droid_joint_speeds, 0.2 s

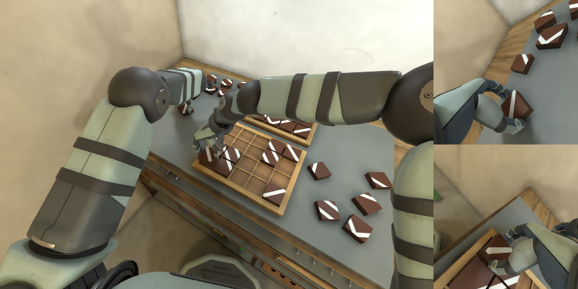R joints 130 0 54 93 23 -29 -49, 439 93 71, -16 -16 -97, 32 92 -20, 45, tips 14 11 104, 19 69 105, 5 68 105, -8 36 47. L joints 119 -7 5 61 35 -29 30, 677 242 39, 1 0 -100, -68 -73 0, 55, tips 13 -5 104, 20 -72 105, 6 -74 105, -9 -34 56. Torso joints 636. Base. Camera 130 14 522, 61 10 -79, 17 -99 0

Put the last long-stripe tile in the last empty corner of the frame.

[-0.06, -0.03, -0.03, 0.01, -0.02, 0.08, -0.01, 0.63, -0.005, 0.000, 0.004, 0.000, 0.000, 0.000, 0.000, 0.000, 0.000, 0.000, 0.000, 0.000, -0.02, 0.01, 0.01, 0.03, -0.01, 0.05, 0.02, 0.43, -0.002, -0.022, 0.000, 0.000, 0.022, 0.000, 0.000, 0.021, 0.000, 0.000, 0.000, 0.000, 0.000, 0.000, 0.000, 0.00]
